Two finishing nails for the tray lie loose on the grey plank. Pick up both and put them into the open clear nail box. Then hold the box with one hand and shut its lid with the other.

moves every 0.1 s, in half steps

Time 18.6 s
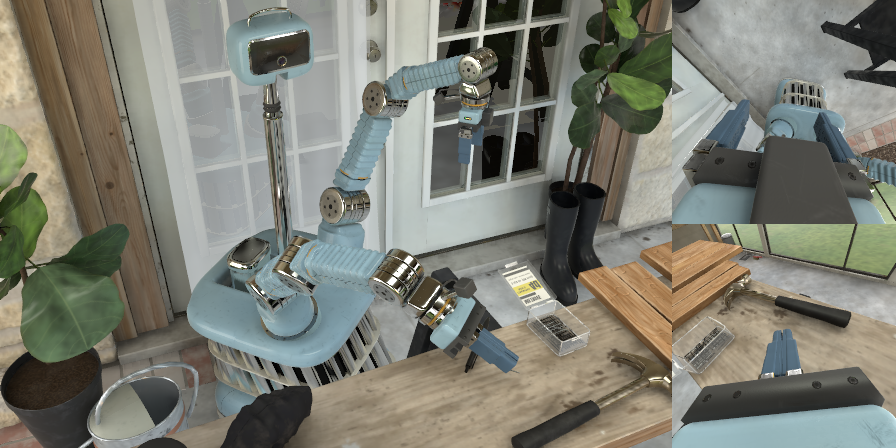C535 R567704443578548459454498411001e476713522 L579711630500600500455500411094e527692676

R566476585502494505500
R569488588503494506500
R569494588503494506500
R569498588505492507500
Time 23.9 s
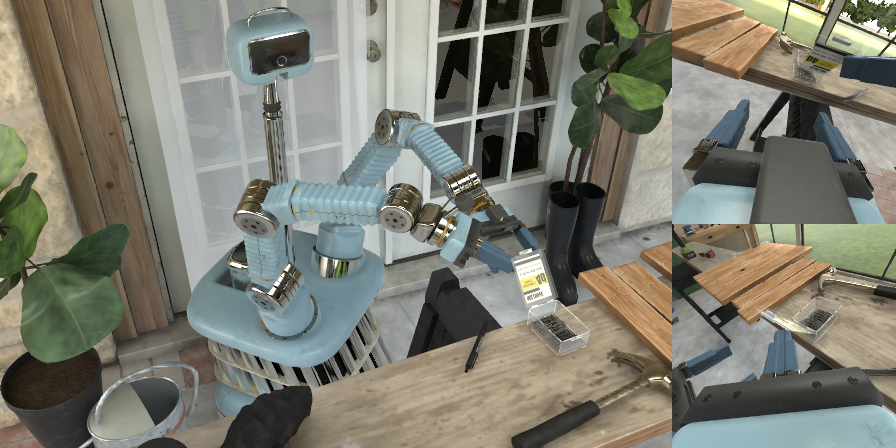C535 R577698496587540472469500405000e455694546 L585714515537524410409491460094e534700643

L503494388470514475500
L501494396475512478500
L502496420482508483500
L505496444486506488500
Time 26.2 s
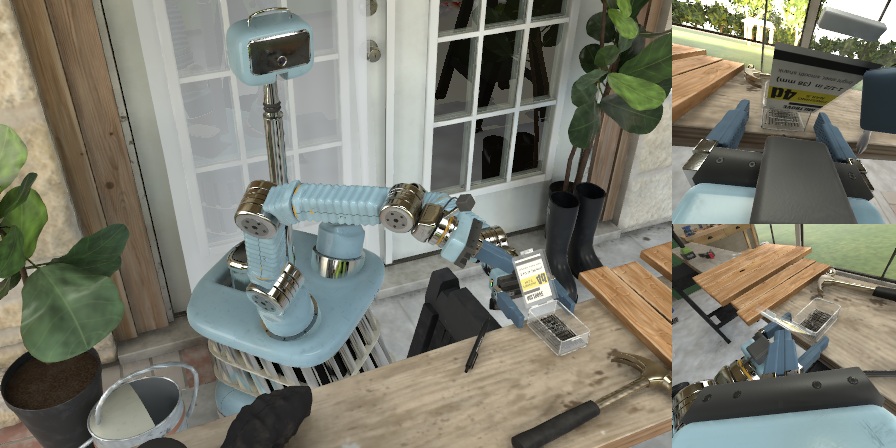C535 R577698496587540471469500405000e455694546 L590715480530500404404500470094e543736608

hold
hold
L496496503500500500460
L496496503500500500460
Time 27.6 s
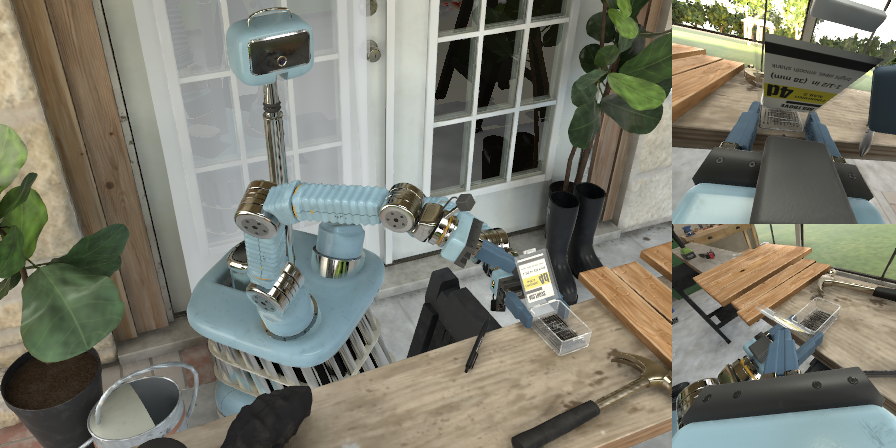C535 R577697496587540471469500405000e455694546 L590715479530500404404500470065e542738606

L495496504
hold
hold
hold
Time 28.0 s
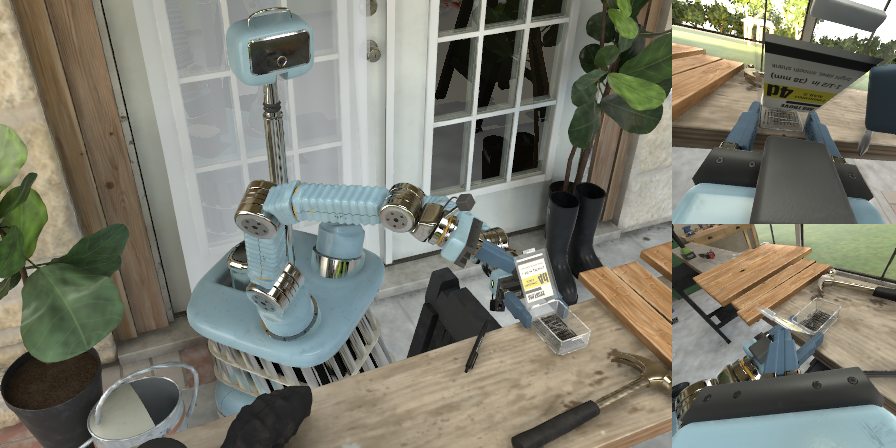C535 R577697496587540471469500405000e455694546 L590715480530500404404500470065e542737606

R509488491
R518480478
R528476460
R530476448
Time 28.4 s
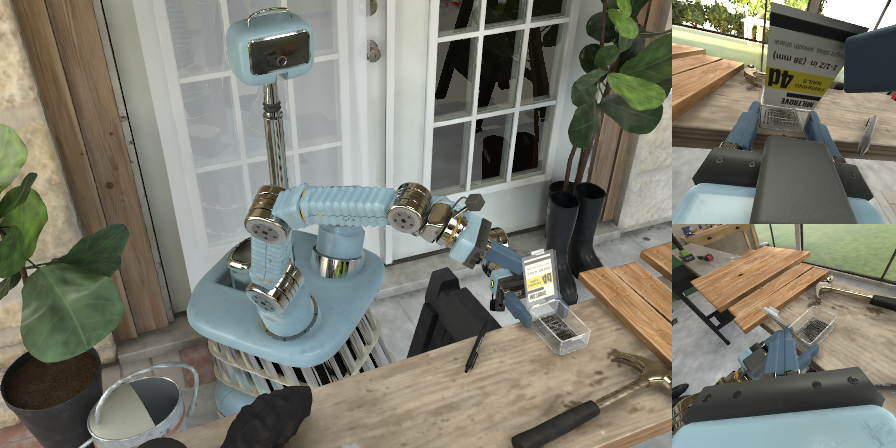C535 R581694491587540472469500405000e461695544 L590715480530500404404500470065e542737606

R530484439
R528492438
R528504438
R530512439
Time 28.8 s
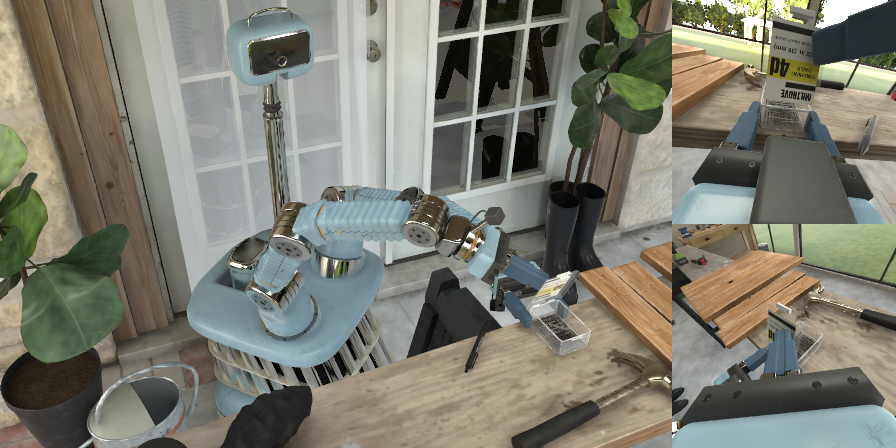C535 R587694478587540472469500405000e473701537 L590715480530500404404500470065e542737606

R536522444
R539524453
R538526459
R535526464
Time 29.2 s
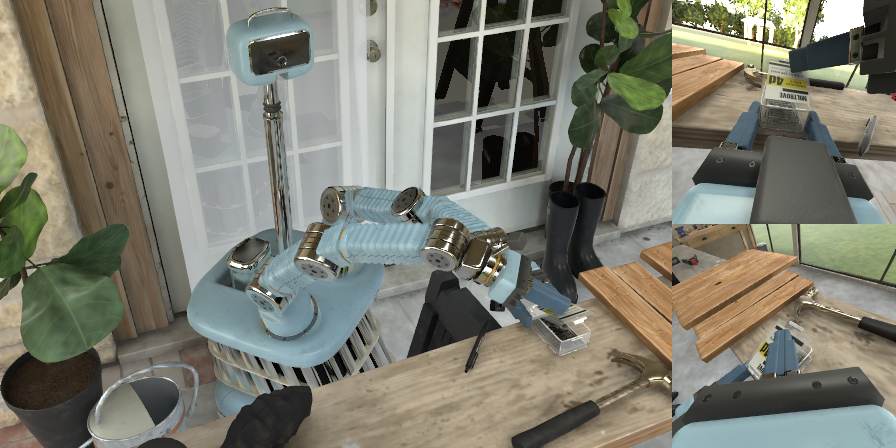C535 R594700468587540472469500405000e486711531 L590715479530501404404500470065e542737606

R526524473
R518520483
R509516491 L497496505
R503516499
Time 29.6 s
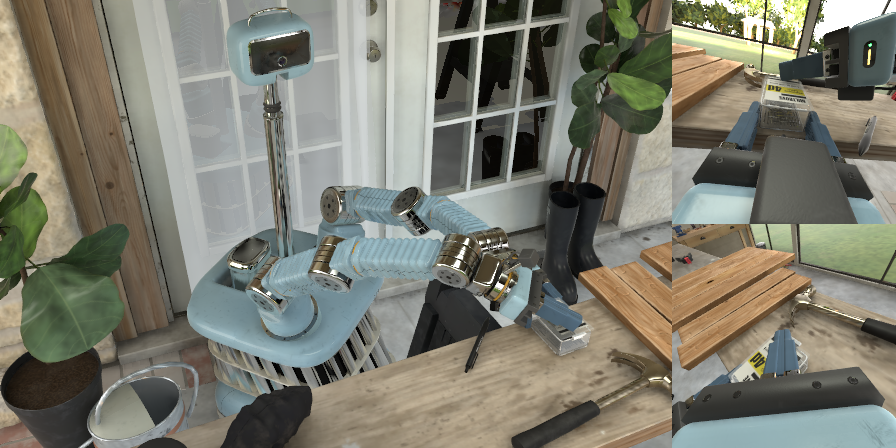C535 R598705464587540471469500405000e493717528 L590715479530500404404500470065e542737606

R498514504
R498518504
L498496504497500501500
R501516503501500503500
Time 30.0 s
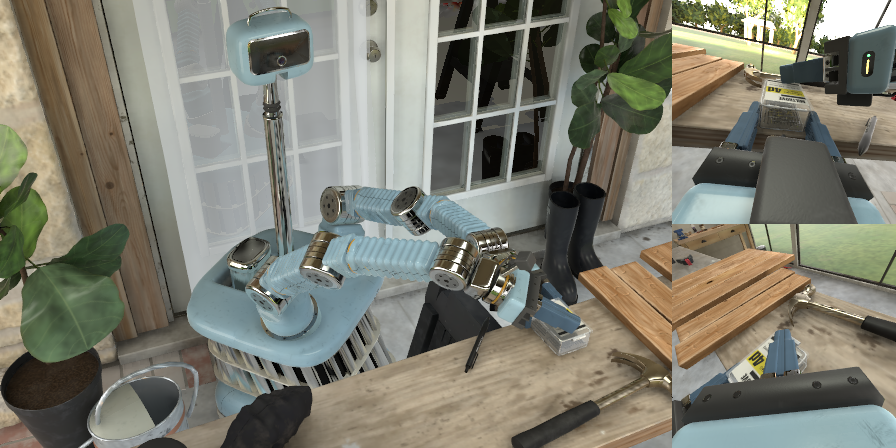C535 R597706464588538471469500405000e489714528 L590715480530500405405500470065e542737606

hold
hold
hold
R498498504 L498496504498500499529
R490482506501500503540
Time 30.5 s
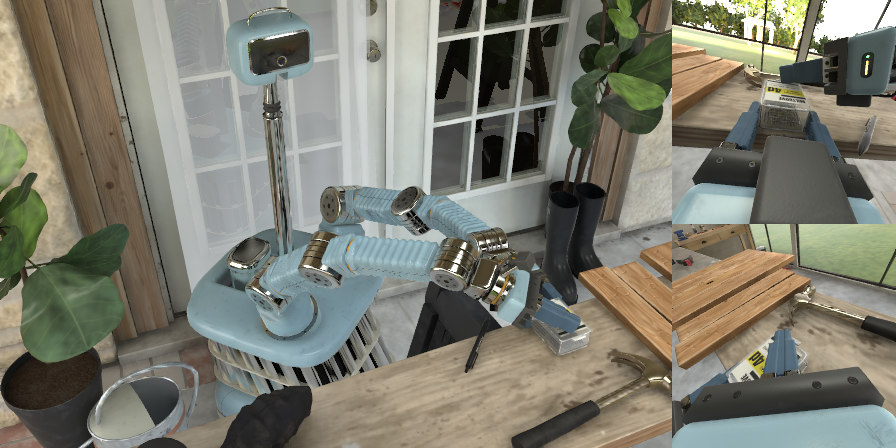C535 R597706464588538471468500405000e489714528 L590715480530500405405500470066e542737606

R470462514501500503540
R445444523500500500540 L496494507
R421444529500500500540 L491490518
R411452532500500500529 L486488531
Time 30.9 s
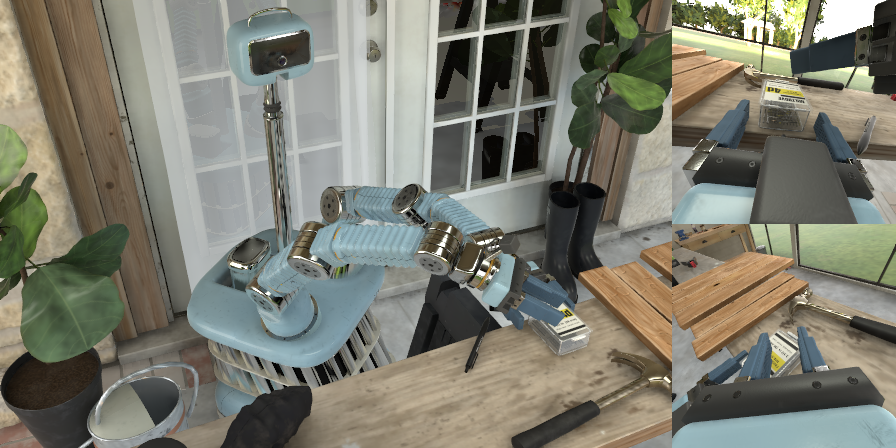C535 R588698467587539471468500405045e480708531 L589714480530500405405500470094e543734609

R413460531 L479490548
R423468530 L477492565
R438474524 L480494580
R451478519 L481494587
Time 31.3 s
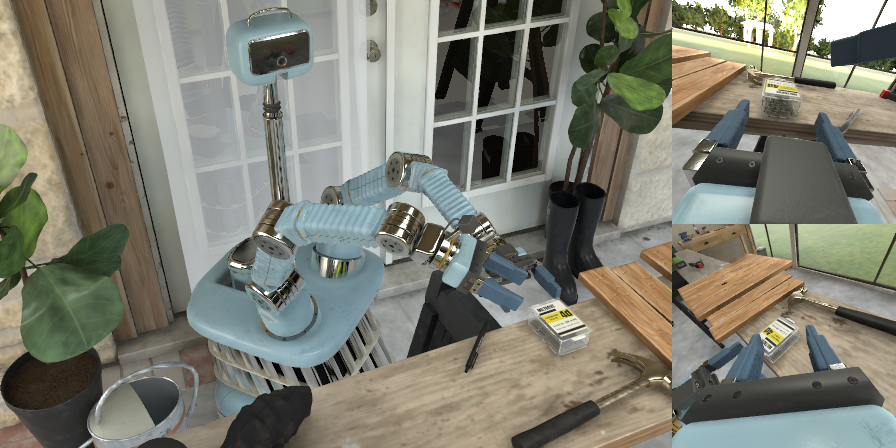C535 R573691472588538471468500405060e464699537 L585713491529499404404500471094e538714622

R471486512 L483498579e459432560
L485498558502500501500e470456543
L491500534e485478524
Le496494507
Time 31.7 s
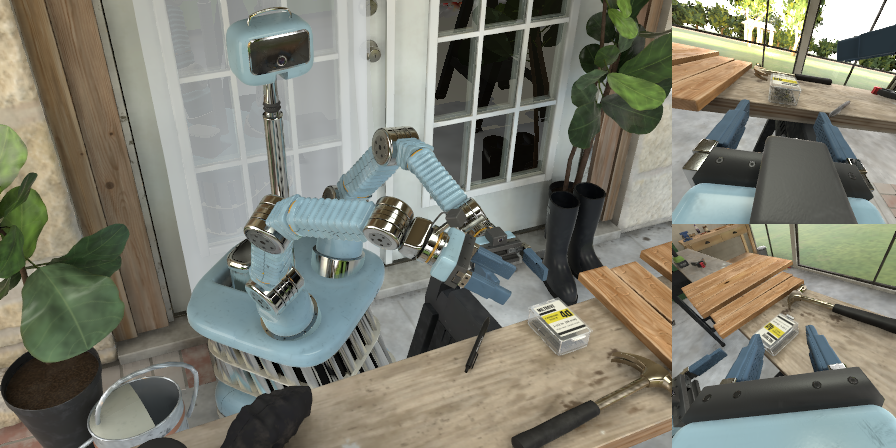C535 R569690474587539471468500405060e461698538 L583712504530499405404500470094e531704632

hold
hold
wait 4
L498496499
hold
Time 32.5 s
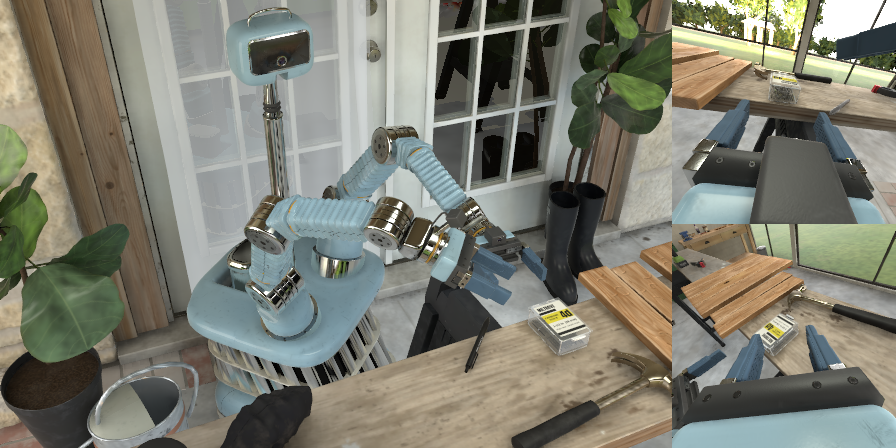C535 R569690474587539471468500405060e461698538 L583713504530500404404500470094e531704632

hold
hold
hold
hold
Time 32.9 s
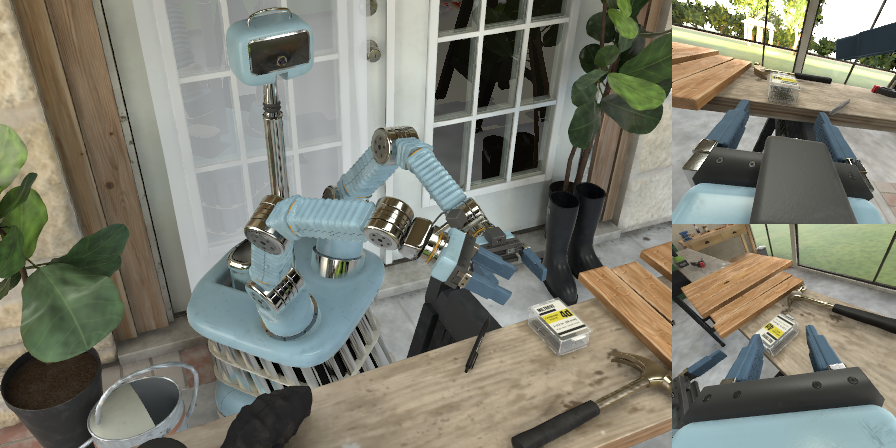C535 R569690473587539471468500405060e461698538 L583713503530500404404500470094e531704632

hold
hold
hold
hold
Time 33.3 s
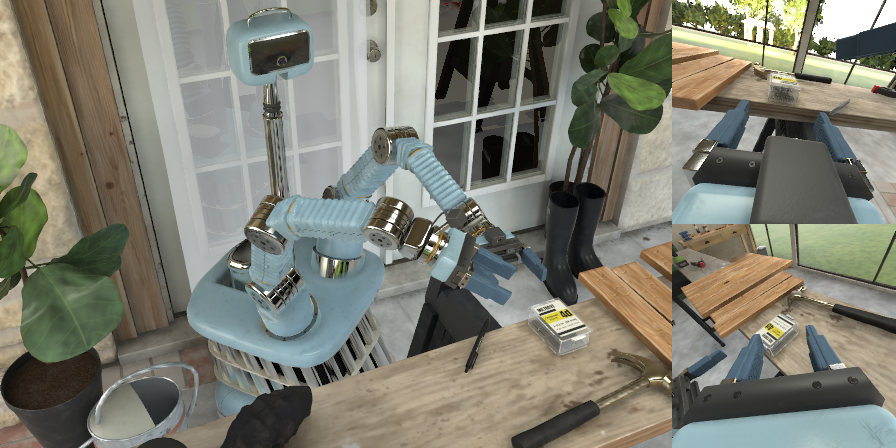C535 R569690473587539471468500405060e461698538 L583713503530500404404500470094e531704632

done
